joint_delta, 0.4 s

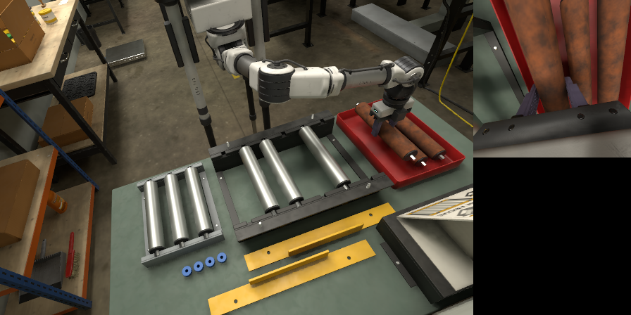R joints -1 102 -100 88 103 -80 86, 645 395 90, -1 0 -100, -1 100 0, 47. Torso joints 612. Base. Camera 1137 -170 768, -65 8 -76, 28 95 -15

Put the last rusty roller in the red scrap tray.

R497464478503464525509483
